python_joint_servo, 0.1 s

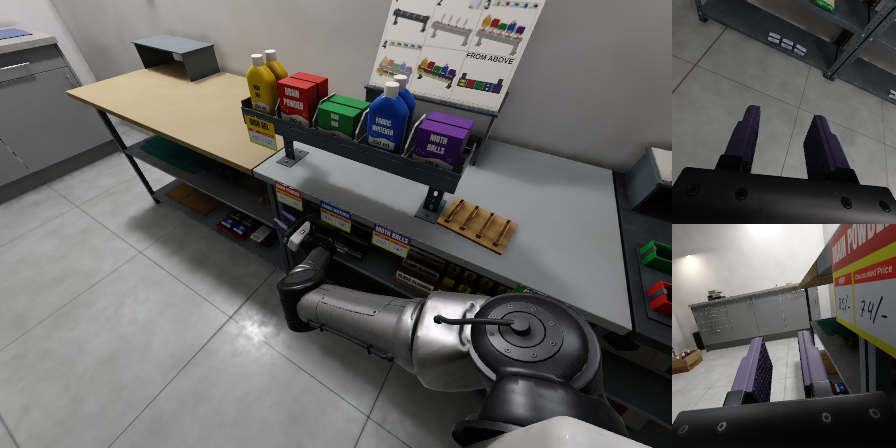R joints 58 7 117 58 48 -84 -129, 584 -596 720, 92 -18 34, -19 -98 -1, 28. L joints 52 117 -105 118 8 -68 -34, 130 759 803, 6 88 -46, 99 1 13, 44. Torso joints 199. Base. Head -69 46. Camera 189 -75 1350, 25 -65 -72, -93 -36 0
right.servo_j([1.014, 0.130, 2.044, 1.011, 0.838, -1.461, -2.245])
right.gripper.move(0.028)
left.servo_j([0.911, 2.050, -1.839, 2.056, 0.146, -1.183, -0.594])
left.gripper.move(0.044)
torso.move(0.199)
base.move(0.000, 0.000, 0.000)
head.move(-1.202, 0.800)

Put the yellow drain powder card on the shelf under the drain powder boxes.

right.servo_j([0.947, 0.255, 2.062, 0.802, 0.836, -1.415, -2.301])
left.servo_j([0.912, 2.049, -1.839, 2.056, 0.146, -1.185, -0.594])
head.move(-1.200, 0.800)
